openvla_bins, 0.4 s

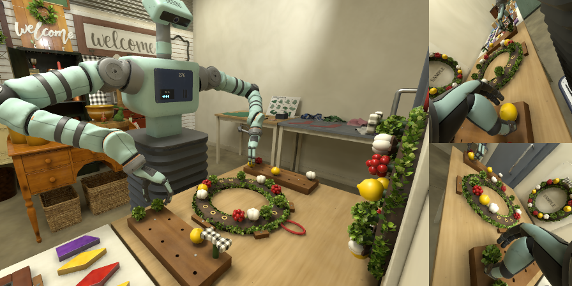R -172 171 619, 0 96 27, 100 3 -8, 44, tips 13 11 104, 18 67 105, 4 67 105. L 171 79 954, -1 96 27, 17 -26 95, 43, tips 13 -11 104, 18 -67 105, 3 -67 105. Base. Camera 396, 0 -96 -27

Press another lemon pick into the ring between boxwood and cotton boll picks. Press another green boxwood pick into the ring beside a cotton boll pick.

128 136 130 128 128 128 139 128 128 128 128 128 128 128 128 128 129 136 130 128 128 128 138 128 128 128 128 128 128 128 128 128 128 128 128
